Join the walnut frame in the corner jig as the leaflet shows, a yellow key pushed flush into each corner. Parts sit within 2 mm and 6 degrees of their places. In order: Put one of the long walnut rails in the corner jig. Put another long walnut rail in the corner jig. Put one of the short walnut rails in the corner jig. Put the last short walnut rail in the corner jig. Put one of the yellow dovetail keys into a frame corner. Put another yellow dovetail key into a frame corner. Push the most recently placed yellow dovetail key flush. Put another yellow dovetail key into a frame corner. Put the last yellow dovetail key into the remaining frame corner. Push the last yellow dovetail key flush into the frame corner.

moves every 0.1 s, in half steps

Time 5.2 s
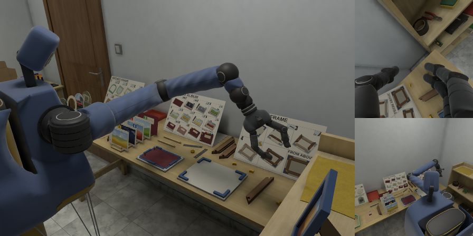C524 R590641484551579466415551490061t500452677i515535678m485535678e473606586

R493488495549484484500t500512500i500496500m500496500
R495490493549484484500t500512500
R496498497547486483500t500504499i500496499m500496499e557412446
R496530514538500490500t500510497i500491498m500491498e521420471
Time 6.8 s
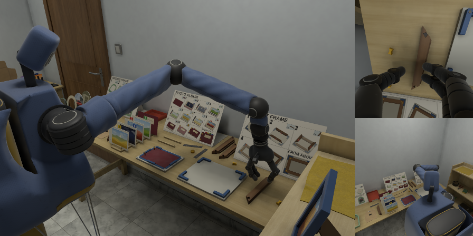C524 R590694511511599503424507564040t500468677i515530678m485530678e491578569

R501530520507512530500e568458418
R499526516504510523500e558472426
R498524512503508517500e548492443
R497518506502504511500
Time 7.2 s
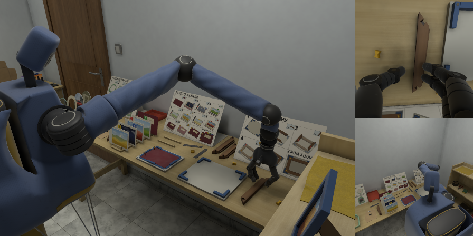C524 R590701515495600505429493570040t500468677i515530678m485530678e501571556

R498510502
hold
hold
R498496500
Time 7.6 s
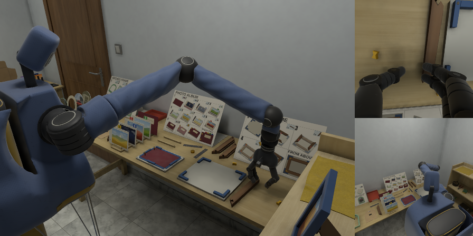C524 R590702515494600506429492570040t500468677i515530678m485530678e503572554

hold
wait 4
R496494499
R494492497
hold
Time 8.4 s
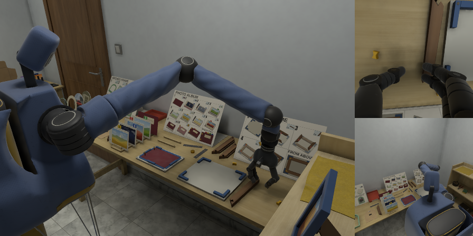C524 R589701515494600506429492570040t500468677i515530678m485530678e503571554

hold
hold
R494484499
R486470498
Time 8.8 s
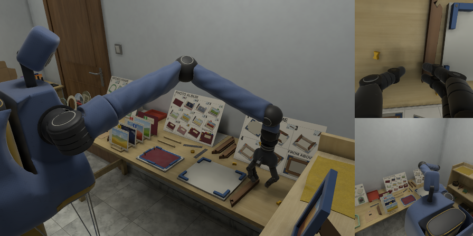C524 R589700514495600506429492570040t500468677i515530678m485530678e502571554

R460464496500500502500
R433470491
R423484490502502502500
R427500488
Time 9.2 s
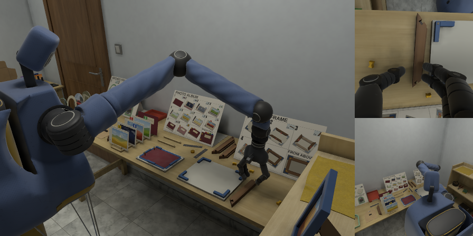C524 R578695513494600506429491570040t500468677i515530678m485530678e496566560

R447516490
R466526495
R482526497
R492516501
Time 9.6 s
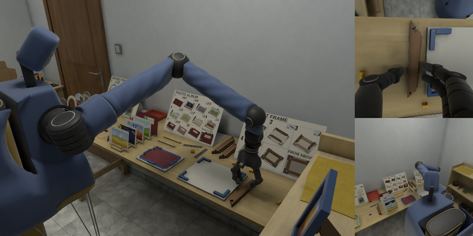C524 R570701511493600507429491570040t500468677i515530678m485530678e494568563

R496506499
R496498499
hold
hold
hold
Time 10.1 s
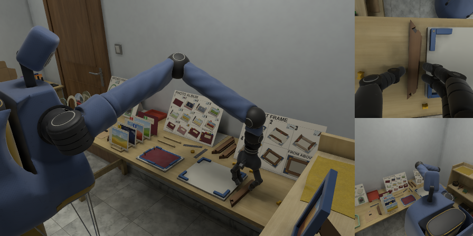C524 R570701511493600506429490570040t500468677i515530678m485530678e494569563

R498508502
R496518501498500502500
R496524501
R496524501
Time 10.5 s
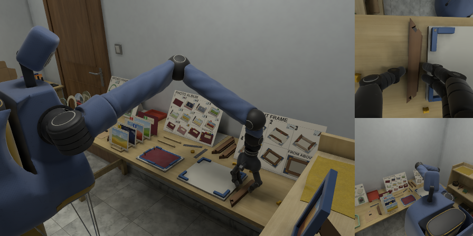C524 R570704512492600506429491570040t500468677i515530678m485530678e494572564

R496522499
R496514499
R498504500
R498498500
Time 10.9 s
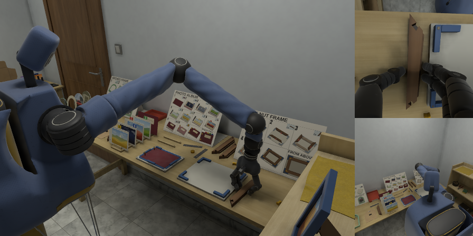C524 R569709512492600505429490570040t500468677i515530678m485530678e495575564

hold
Rt500504499i500498500m500498500
R498498500t500504500i500497500m500497500
Rt500505500i500495500m500495500
Rt500504500i500495500m500495500
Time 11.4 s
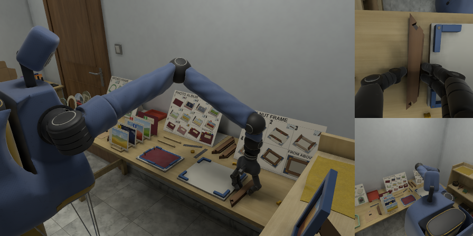C524 R569709512492600505429491570033t500472676i515527678m485527678e495575564

Rt500505500i500495500m500496500
Rt500505500i500495500m500495500
Rt500504499i500497499m500497499
Rt500514494i500490496m500489496
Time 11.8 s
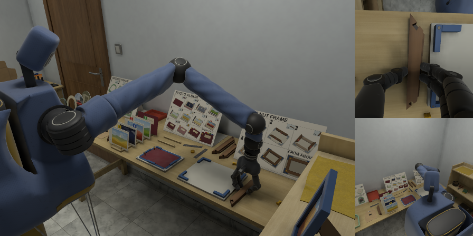C524 R569709512492600505429491570027t500474677i515524678m485524678e495575564

Rt500522490i500483493m500483493
Rt500521491i500484494m500484494
Rt500521491i500483494m500483494
Rt500522491i500482494m500482494
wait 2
R498480500
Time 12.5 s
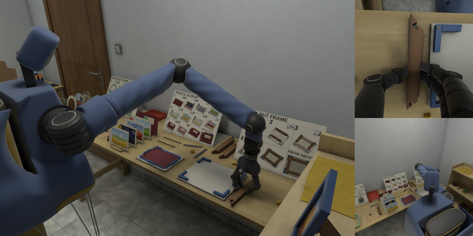C524 R569709512492600506429491570024t500476676i515523678m485523677e495575564

R494462499500502500500
R484436499498512498500
R467424503498524500500e473444506
R450438510498540500500e466444511
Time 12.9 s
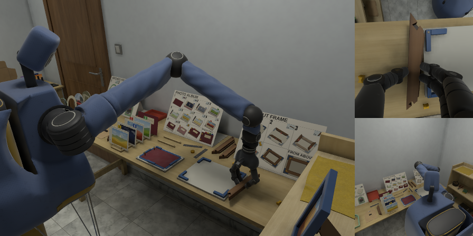C524 R568700512493600505434492574024t500476676i515523678m485523677e490566565

R439464515498554500500
R434484520498558502500
R432490522498560502500
R432494522498560502500
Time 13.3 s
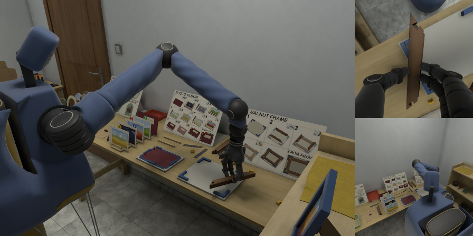C524 R553694516496600506473493596024t500476676i515523678m485523677e480557571

R429494523500560502500
R430496521500558502500
R432498522500558500500
R433500524502558500500e456480519
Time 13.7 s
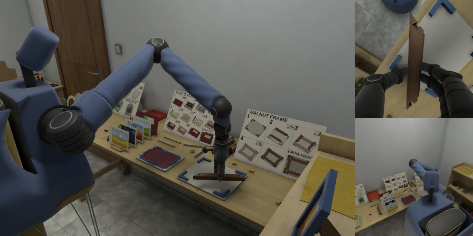C524 R541693520498600507511493599024t500476676i515523678m485523677e468553577

R433502524502558502500
R440504519502552502500
R448510518500544502500
R457518515500536502500
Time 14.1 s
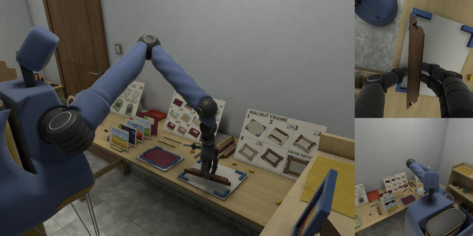C524 R528695524501600508550492586024t500476676i515523678m485523677e459550582

R468522513502528502500
R481520507502516500500
R491516503500506500500
R494508501500502500500
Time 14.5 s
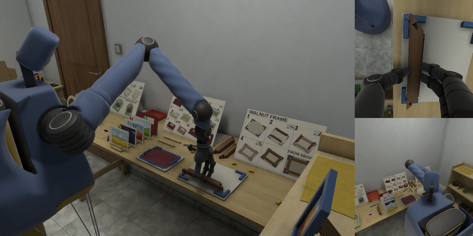C524 R522700527502600508564492576024t500476676i515523678m485523677e457553584

hold
hold
hold
hold
R496500499503500496500
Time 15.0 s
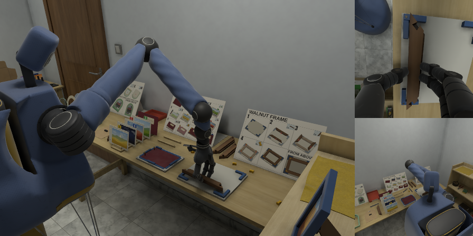C524 R522701527502600509565492576024t500476676i515523678m485523677e457553584

R496504497507500495500
R496508497
R498508498502502500500t500521492i500483494m500483494
R498508498
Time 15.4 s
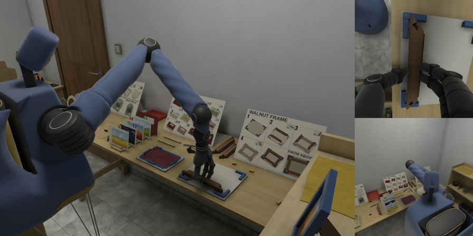C524 R522703527504599512565489575024t500476676i515523678m485523677e459554583

R499506496
R496506497498500498500
R494506499497500495500
R494506501497500495500
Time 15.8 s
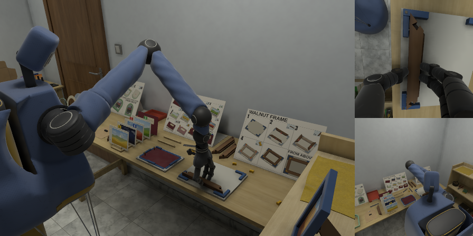C524 R522705526505599510565489575024t500476676i515523678m485523677e459556584

R496504501497500495500
R496502499
R498500500
R498498500
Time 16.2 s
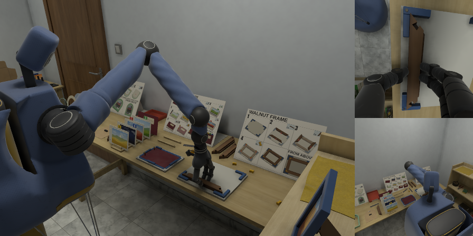C524 R522706526507599509565489576024t500476676i515523678m485523677e457558586

Re507496495
hold
hold
hold
hold
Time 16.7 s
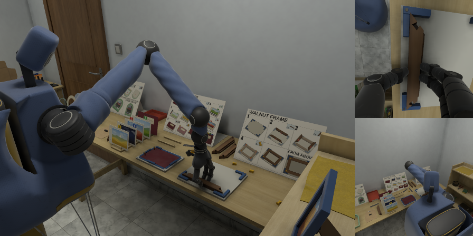C524 R522706526507599509565489575024t500476676i515523678m485523677e458557585

R498498502
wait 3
Rt500515494i500487496m500487496
Rt500505499i500496499m500496499
Rt500499500i500501500m500501500
Rt500498500i500502500m500502500
Rt500497500i500503500m500503500
Rt500496500i500504500m500504500
Rt500495500i500505500m500505500
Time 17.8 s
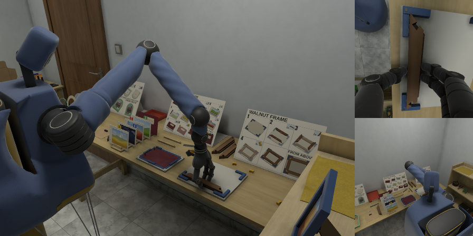C524 R522707527506599509565489576034t500471676i515527678m485528678e458557585

Rt500496500
hold
hold
Rt500499500i500501500
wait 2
R496482499
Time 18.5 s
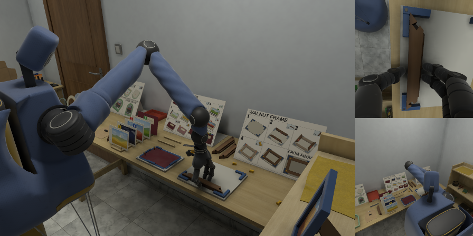C524 R522707527507599509565489576040t500468676i515531678m485530678e458557585

R498464502500496500500t500504500i500496500m500496500
R505450519498482500500t500511500i500489500m500490500
R512448536496466497500t500506499i500496499m500496499e475456492
R520462552496450497500t500501500i500498500m500498500e484456487
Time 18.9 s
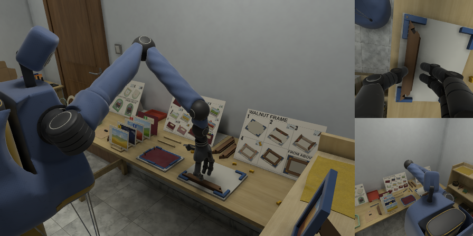C524 R523698531506599509554489583026t500475676i515524678m485524678e453550585

R525478561494442497500t500502500i500498500m500499500e490460484
R526490565494440497500t500512497i500490498m500491498e491472491
R526490567495440495500t500502500i500498500m500498500e498474486
R524494567497438495500t500503499i500497499m500497499e502480490
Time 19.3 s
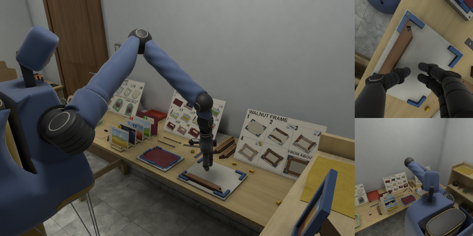C524 R529695544505600507513492599015t500481675i515519677m485519677e450542582

R524492567497438495500t500510497i500492498m500492498e506482487
R524494565494440497500t500500501i500500501m500500501e508488489
R526496565496440497500t500505499i500496500m500496500e504506501
R526496567496438497500t500493503i500505502m500504502e500524514
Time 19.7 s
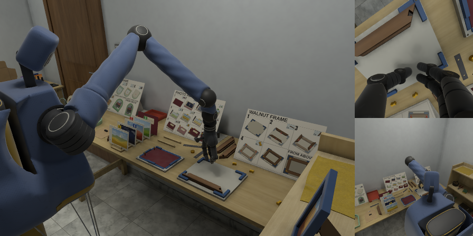C524 R535695558503600506467495594010t500484675i515517677m485517677e450539581

R524496567496438497500e502520511
R524496567496440497500e507518507
R524498565498440498500e511528510
R524498565498438498500e510530512
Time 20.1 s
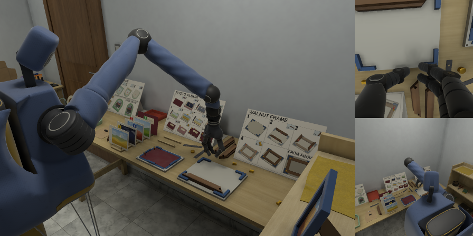C524 R541695572502600504429498570018t500479677i515520678m485520678e449544583

R526496567498438498500e515524504
R526498567498440498500e515528506
R524498565498440498500e512540514
R524498565498440498500e511554520
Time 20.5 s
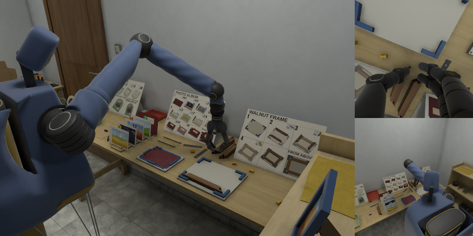C524 R547695587501600503405500531018t500479677i515520678m485520678e451549585

R524498567498438500500
R524500567498438500500
R526500565498440500500
R524504565500440500500
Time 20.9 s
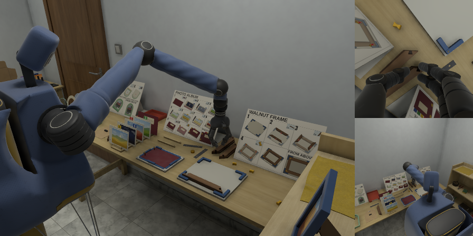C524 R553695601500600501401500486018t500479677i515520678m485520678e453559588

R524504563500440500500
R521508558500446500500
R518508553500452500500
R516512541500460500500
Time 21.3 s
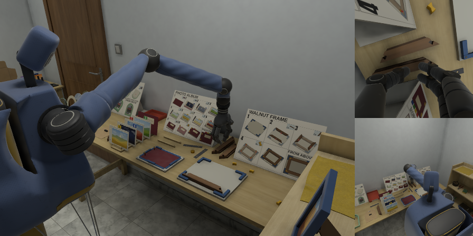C524 R558697614499600500415499447018t500479677i515520678m485520678e458568589

R511514532502470500500
R507516521502482498500
R502514511502490498500
R497508504
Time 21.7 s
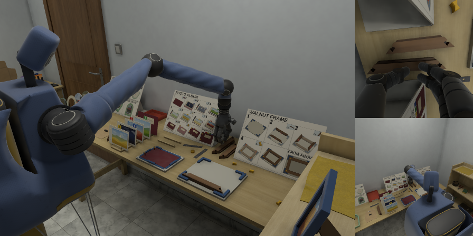C524 R560701619499600500425499434018t500479677i515520678m485520678e461574589

hold
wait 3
R498496500
hold
hold
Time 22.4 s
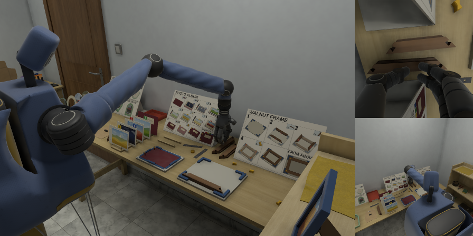C524 R560702619499600500425499434018t500479677i515520678m485520678e461574589

R498502500498498498500
R496510499
R494514499
R496512497
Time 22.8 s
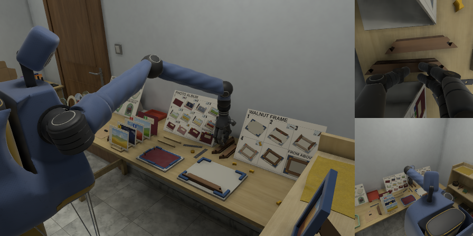C524 R560704619500600500425499434018t500479677i515520678m485520678e461575590

R498510500
R498506500
R496500499
Rt500499500
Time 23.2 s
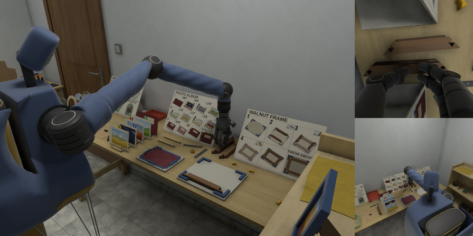C524 R560705619500600500425500434018t500479676i515520678m485520678e461576590

Rt500499500
hold
hold
Rt500499501e513500492
Re518488489
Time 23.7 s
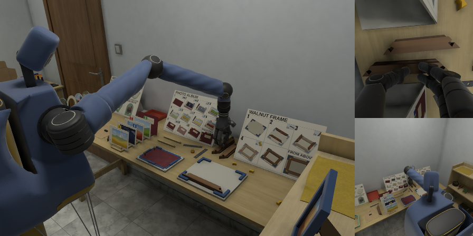C524 R560705619500600500425500434018t500479676i515520678m485520678e461576590

Re521486485
R496500499498500500500t500498501e523478481
R493500495e514486488
R486500488e500496498
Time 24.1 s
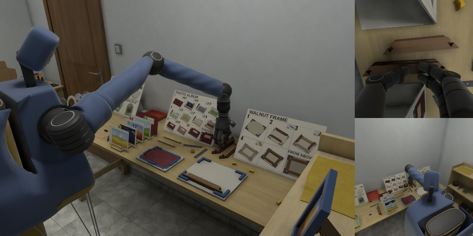C524 R560705618500600499425500434020t500477677i515520678m485520678e462570587

R480500485500500500500
R478502484
R478502484
R478500484t500502499
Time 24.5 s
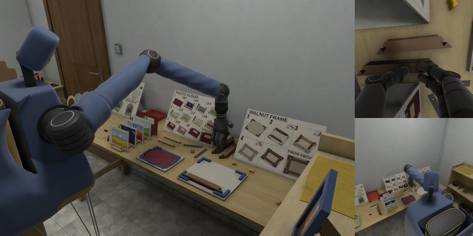C524 R557705615501600500425501434021t500476677i515520678m485520678e459568589

R478500484
R478500484t500502499
R478500484
R478500484t500501500
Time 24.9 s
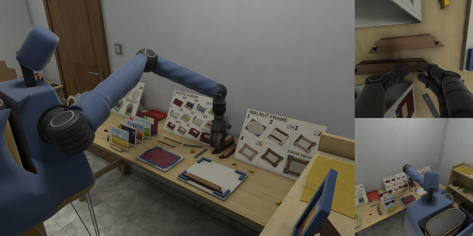C524 R552705612501600500425500434019t500478676i515520678m485520678e455567590

R480500485t500501500e498498500
R480500483e501490496
R478500484e503488494
R478500484e503488494
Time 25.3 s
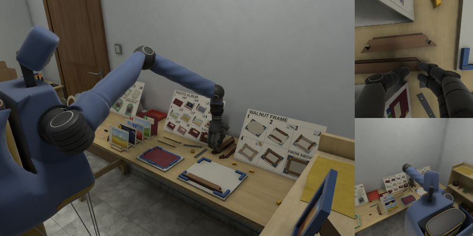C524 R549705609501600500425500433019t500478676i515520678m485520678e452564591

R484500487e507494495
Rt500502500
R496492499
R496482499
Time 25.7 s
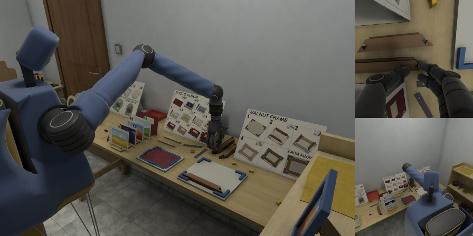C524 R547705608500600500425500433018t500480676i515520678m485520678e452562590

R498472500t500500501
R498468498t500499500e510480487
R496476499e514480486
R498484500
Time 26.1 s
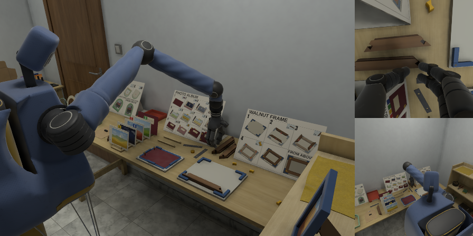C524 R547700608500600499425500433018t500479677i515520678m485520678e451557588

R496492499
hold
hold
R498484502500494500500t500498500i500502500m500502500
R500474502500484500500t500491500i500509500m500509500
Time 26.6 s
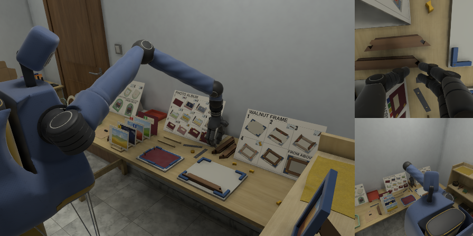C524 R548699608500600499426500432019t500478676i515521678m485520678e451556588

R502472502498468498500t500491500m500509500e505496497
R504478503498454498500e507496495
R505484505498446498500e511498494
R505490505496440499500e513502494
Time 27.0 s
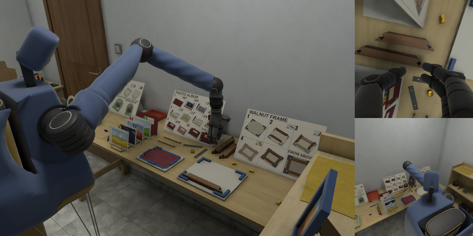C524 R549695608501600499446500416036t500470677i515529678m485528678e450554588

R505494505496438499500e512508498
R505496505496440499500e510510500
R505496505496440499500e510514502
R505496505496440499500e508512501
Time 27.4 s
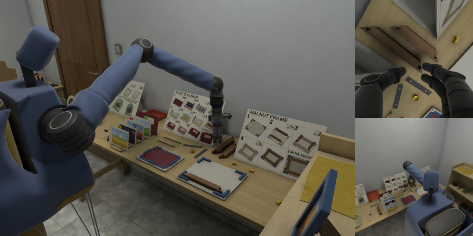C524 R551694610503600497494497400037t500470676i515529678m485529678e451554588

R506496503496440499500e510510500
R506498503496440499500e510512500
R505500505496440499500e510518504
R505502507496442499500e510518504
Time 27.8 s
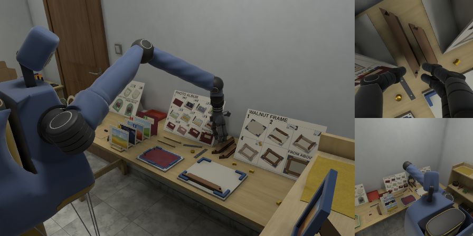C524 R552694610505600495538494408037t500470676i515529678m485529678e451556588

R503506505496446499500e512514500
R504510503496452501500
R504516503496462501500
R502520502496472499500e509532508
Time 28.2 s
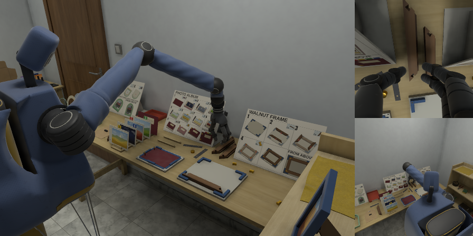C524 R554697611506600494568492427037t500470676i515529678m485529678e451559589

R500520502498482500500
R498516500500492500500
R496508499
R496500499
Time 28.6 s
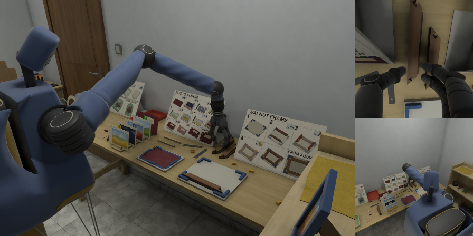C524 R554701611506600494574491433037t500470676i515529678m485529678e452562590

hold
hold
R498508502500498498500
R498518502
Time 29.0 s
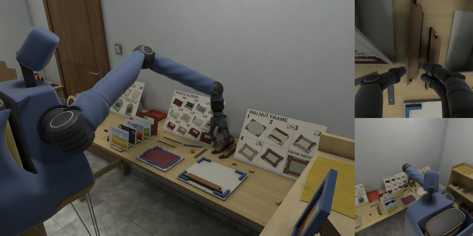C524 R554703612507600494575491434037t500470676i515529678m485529678e452563591

R496526501502500498500
R498524500502500498500
R496522499
R496514499
